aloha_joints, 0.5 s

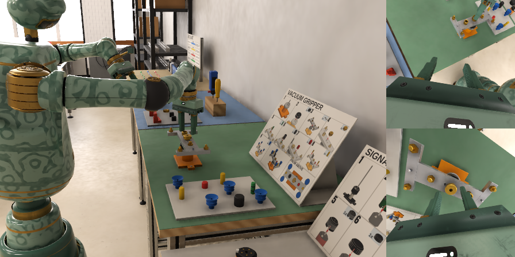R joints 91 9 -83 67 118 -111 62, 563 -30 131, 1 2 -100, -51 86 1, 45. L joints 79 85 -62 134 -106 69 -15, 425 258 238, 44 -46 -77, -72 -70 1, 64. Torso joints 321. Base. Camera 151 -1218 555, 32 89 -32, 94 -34 0
[1.374, 1.475, -1.076, 2.334, -1.844, 1.202, -0.264, 0.58, 1.594, 0.155, -1.454, 1.163, 2.063, -1.939, 1.089, 0.41, 0.321, 0.000, 0.000, 0.000]

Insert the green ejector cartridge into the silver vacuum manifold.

[1.373, 1.476, -1.077, 2.334, -1.843, 1.202, -0.264, 0.58, 1.572, 0.352, -1.347, 1.390, 1.908, -1.992, 0.512, 0.41, 0.321, 0.000, 0.000, 0.000]
